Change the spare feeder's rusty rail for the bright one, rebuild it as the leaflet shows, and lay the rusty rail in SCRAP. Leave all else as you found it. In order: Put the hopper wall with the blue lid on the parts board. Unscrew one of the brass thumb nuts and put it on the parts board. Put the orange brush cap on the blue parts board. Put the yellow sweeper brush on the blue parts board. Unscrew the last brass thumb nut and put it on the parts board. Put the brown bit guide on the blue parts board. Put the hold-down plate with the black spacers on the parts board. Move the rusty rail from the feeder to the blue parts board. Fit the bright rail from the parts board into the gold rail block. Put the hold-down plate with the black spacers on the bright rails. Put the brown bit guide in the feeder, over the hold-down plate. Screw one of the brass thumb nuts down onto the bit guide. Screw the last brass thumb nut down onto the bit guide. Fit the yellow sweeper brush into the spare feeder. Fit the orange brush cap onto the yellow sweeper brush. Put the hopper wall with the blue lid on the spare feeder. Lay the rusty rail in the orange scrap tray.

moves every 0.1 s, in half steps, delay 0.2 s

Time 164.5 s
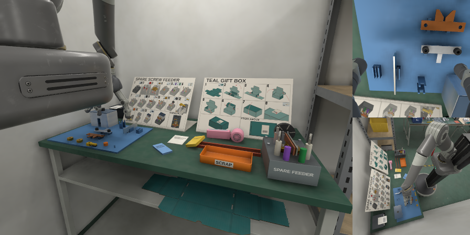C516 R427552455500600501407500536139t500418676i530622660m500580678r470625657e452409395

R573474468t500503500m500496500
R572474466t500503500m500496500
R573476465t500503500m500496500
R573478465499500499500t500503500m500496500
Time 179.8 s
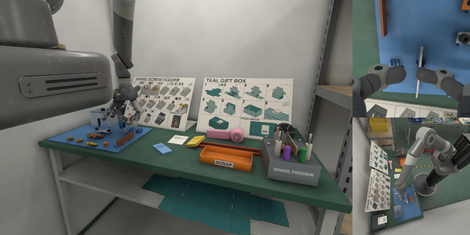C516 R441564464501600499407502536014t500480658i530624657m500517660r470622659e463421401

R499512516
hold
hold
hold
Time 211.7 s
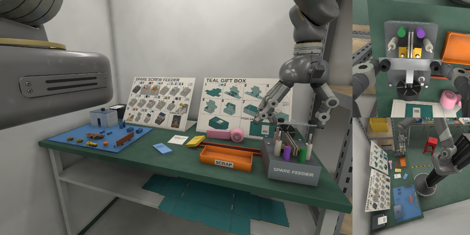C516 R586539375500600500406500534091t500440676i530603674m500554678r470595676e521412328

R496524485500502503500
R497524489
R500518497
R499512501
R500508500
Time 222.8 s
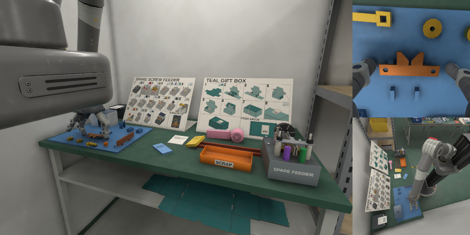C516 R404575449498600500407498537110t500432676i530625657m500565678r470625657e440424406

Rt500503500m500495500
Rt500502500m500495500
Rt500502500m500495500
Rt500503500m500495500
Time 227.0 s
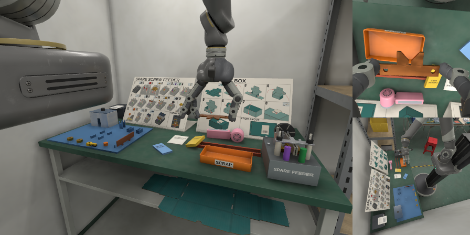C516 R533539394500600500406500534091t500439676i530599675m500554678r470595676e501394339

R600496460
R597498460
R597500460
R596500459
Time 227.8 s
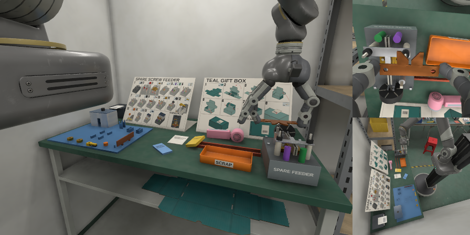C516 R578539374499600500406499534091t500439676i530599675m500554678r470595676e519409326

R515500493
R504500499500498497500
R500500500
hold
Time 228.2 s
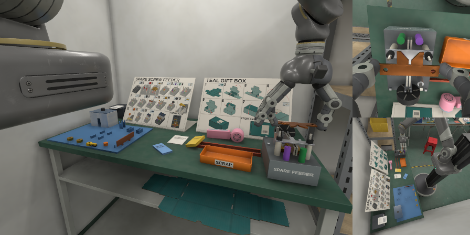C516 R585539372500600500406500534091t500439676i530599675m500554678r470595676e520411326

hold
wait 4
R499514496501502501500
R497526492500502503500
R498524493
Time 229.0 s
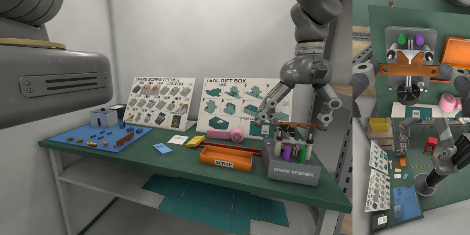C516 R585539372500600500406500533091t500439676i530599675m500554678r470595676e520411326

R499516499
R497512500
R500510500
R500514500
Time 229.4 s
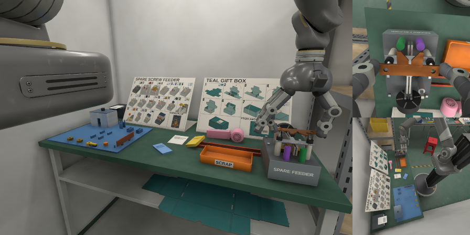C516 R584544370499600500406499534091t500439676i530599675m500554678r470595676e522413326

R500518500
R500516500
R500510500
hold
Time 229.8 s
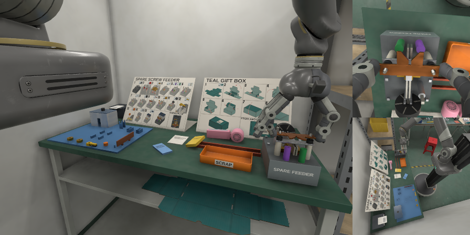C516 R584548370499600500406499534091t500439676i530599675m500554678r470595676e524416326

hold
Rt500507500i500499500m500490500
Rt500502500m500497500
Rt500499500i500501500m500501500
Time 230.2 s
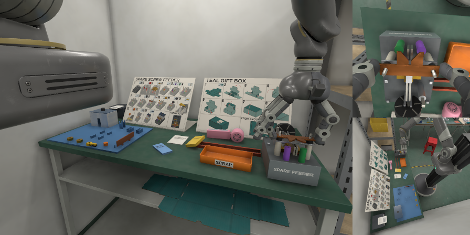C516 R584549370499600500406499534091t500439676i530598675m500554678r470595676e524416326

Rt500497500i500501500m500502500
Rt500496500m500503500
Rt500495500m500504500
Rt500492500i500512492m500510500r500514493
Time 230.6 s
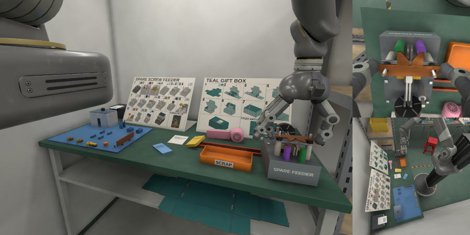C516 R584549370499600500406499534095t500438676i530599675m500556678r470595676e524416326

Rt500496500i500519488m500508500r500520489
R500498500i500519487r500520488
R500484500i500514489r500516489
R500466500r500511491
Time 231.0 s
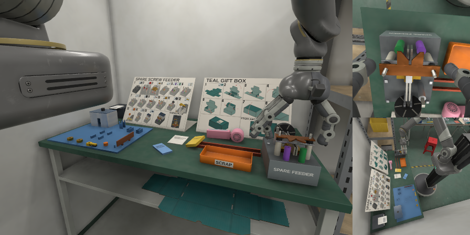C516 R584549370499600500406499534109t500432676i530616664m500565678r470612667e524416326

R500458500i500509492r500508494
R499462501
R500478500r500504496
Ri500505496r500502498
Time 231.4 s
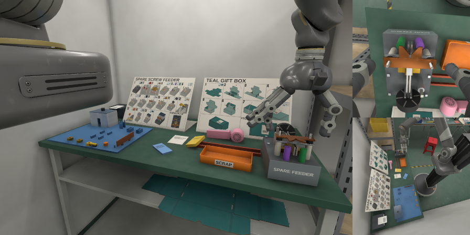C516 R584541371499600500406499534110t500432676i530620661m500565678r470622659e521411325

Ri500504496
Ri500502498
R496498501t500504500m500496500
R486486506t500512500m500488500
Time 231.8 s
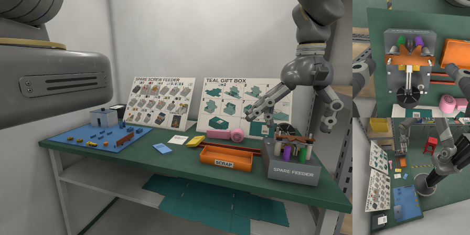C516 R584540370499600500406499534110t500432676i530625657m500565678r470625657e520411325

R470478510501500499500
R439482519t500509500m500488500
R411492528t500506500m500488500
R399498536t500505500m500488500e463462515
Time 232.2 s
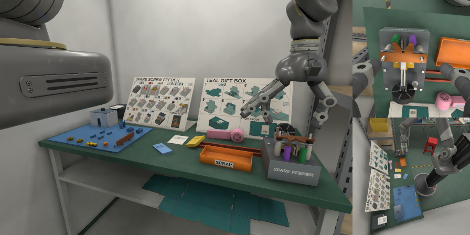C516 R579537372500600501406500534090t500441676i530625657m500555678r470624657e518408325

R397500537t500506500m500488500e464466518
R397500534t500508500m500488500e462468522
R396500536t500511500m500488500e461470523
R397500537t500512500m500488500e462472525
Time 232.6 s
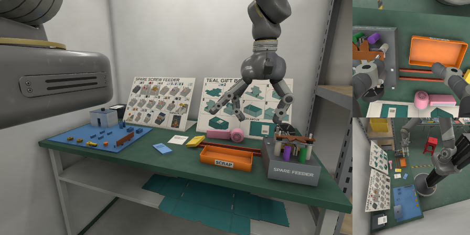C516 R557537380500600500406500534071t500447676i530625657m500541678r470624657e509399329

R397500537499500501500t500512500m500495500e462474527
R397498534t500512500m500495500e462478527
R399500533t500512500m500496500
R399500533t500501499m500497499
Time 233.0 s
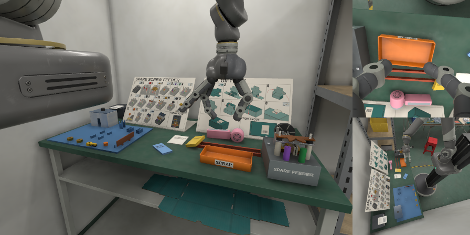C516 R531537389500600500406500535046t500461676i530625657m500530678r470625657e498391336

R399500536t500503499i500497503m500492498r500497502
R397500537t500502500i500499500m500499500r500501500
R397500537t500505499i500498501m500496499r500499501
R397500534t500507499i500496503m500494499r500496504
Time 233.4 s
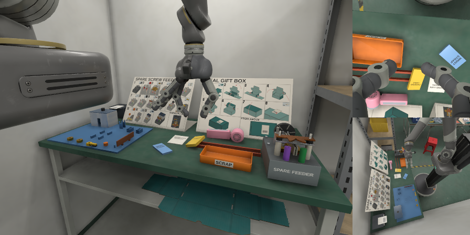C516 R511537396500600500406500535036t500465676i530624657m500524677r470623658e491388341

R399498533t500504500i500504497m500502501r500501499
R397498534t500501500i500506495m500499500r500501500
R399500536t500501501m500505501r500503497
R399500536i500505496
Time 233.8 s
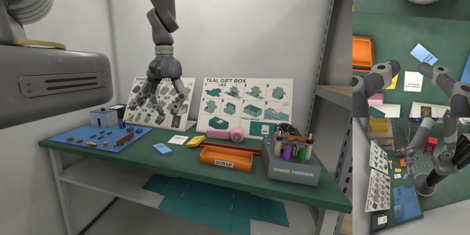C516 R488537404500600500406500535028t500471675i530619662m500522677r470622659e482385349

R397500534501502501500
R399504533r500504496
R400508534r500505496
R402516536i500502498
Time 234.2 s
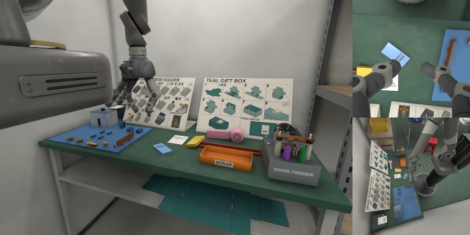C516 R466537412500600500407500536031t500471676i530623658m500525678r470620661e473385357

R403526534
R404534533r500501499
R404538533
R406538531
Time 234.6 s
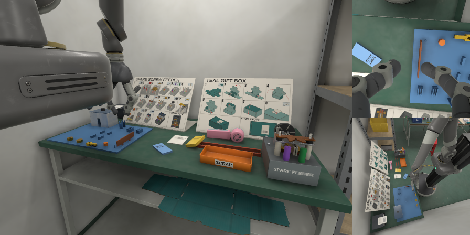C516 R444541420500600500407500536031t500472676i530623659m500525678r470625657e465388369

R406538531
R406540531
R406540531
R404538533
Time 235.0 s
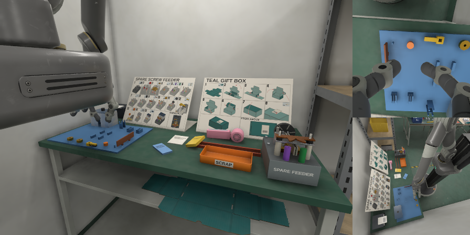C516 R420552429500600500407500536031t500472676i530623659m500525678r470625657e451399386

R406538531e446550545
R406540531
R407540533
R409538531
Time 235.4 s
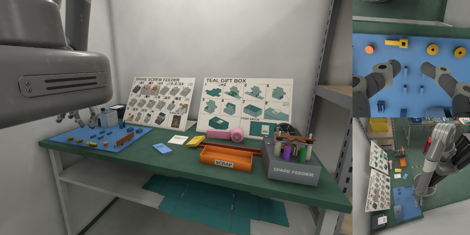C516 R399561436500600500407500536031t500472676i530623659m500525678r470625657e438410397

R414534528
R434526522501500501500
R458518515
R482508507
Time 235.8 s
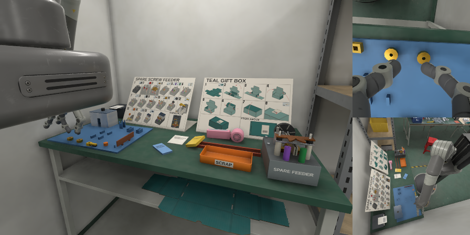C516 R380568443500600500407501536031t500472676i530623659m500525678r470625657e426421402

R494500503
hold
hold
R501516499
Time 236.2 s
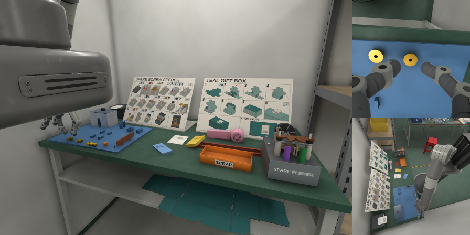C516 R378569444500600500407500536031t500472676i530623659m500525678r470625657e425423403

R501530499
R499528499
R500518500
R501510499
hold
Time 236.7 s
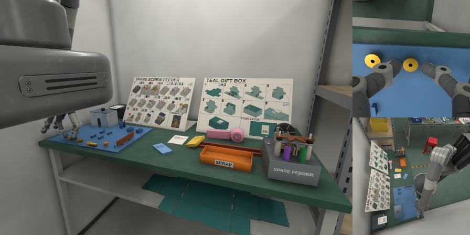C516 R377574444500600500407500536031t500472676i530623659m500525678r470625657e423427405

hold
Rt500504500i500502498m500497500
Rt500505500m500496500
Rt500505500
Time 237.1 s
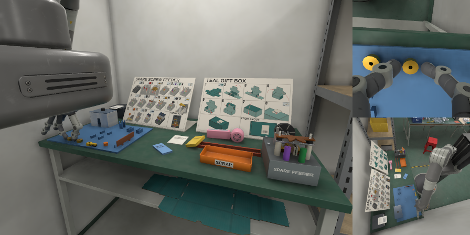C516 R378575443500600500407500536031t500472676i530623659m500525678r470625657e423427405

Rt500505500m500496500
Rt500505500m500496501
Rt500501500m500496500
Rt500503498i500502498m500496498r500499501
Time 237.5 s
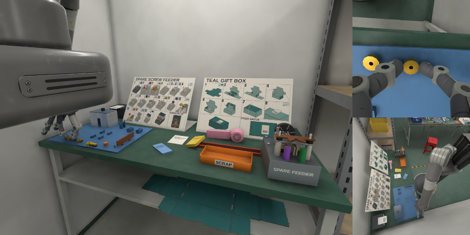C516 R378575443500600500407500536022t500476676i530622659m500522678r470625657e423427405

Rt500507497i500499501m500490496r500495504
R500498500t500510496i500494505m500486494r500493506
R500484500i500492507r500493506
R501466499t500510497i500491507r500492506
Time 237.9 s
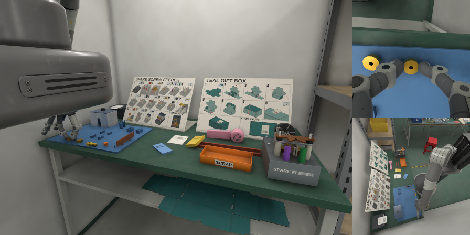C516 R378575443500600500407500536020t500477676i530621660m500520678r470624658e423427405

R511446497i500492506r500492506
R524434493500498500500r500492506
R553440482500496500500i500497502r500492505
R580456472499494499500r500492505
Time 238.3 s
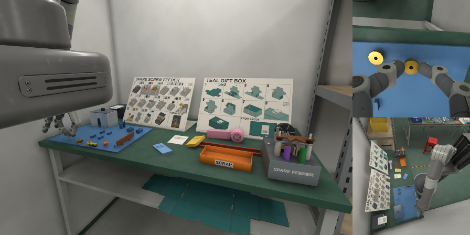C516 R378568443500600500407500536019t500478675i530611668m500520677r470614666e425422402

R594464469499492499500
R600466469499492499500i500499500r500493504
R600468466497492500500
R600468466497492500500i500498501r500495503
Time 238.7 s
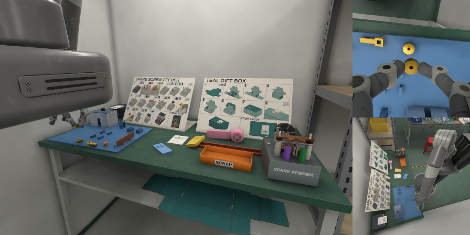C516 R397556437500600501405500531019t500478676i530608670m500520677r470605672e440406393

R598468467500492500500i500494503r500496502
R598468467499492499500
R600468466499492499500
R598470467499492499500i500495503r500499500
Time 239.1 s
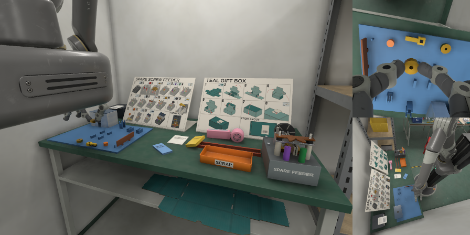C516 R419549429499600501403499524019t500478676i530604672m500520677r470599675e454397383

R598470467499492499500i500495502r500499500
R600470466499492499500
R600474466500492500500r500498501
R601482467499492501500i500498501r500498501
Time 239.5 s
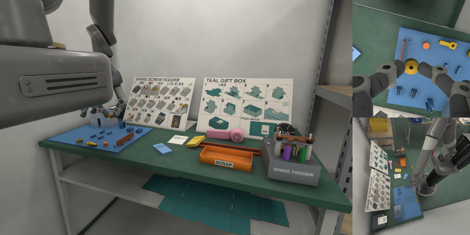C516 R441542421500600501402500518019t500478676i530598675m500520677r470597676e466389370

R601488467497492500500
R603494466499492499500
R603494466500492497500
R604494464499492499500
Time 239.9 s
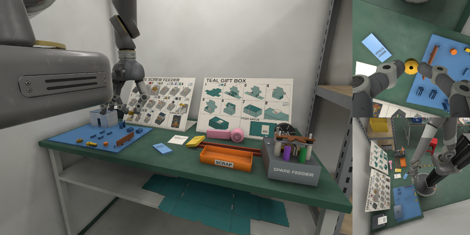C516 R461538414499600500401499512019t500478676i530596676m500520677r470595676e474387361

R604496464499492499500
R603498466500494500500
R603496466500494500500
R604496464500492497500
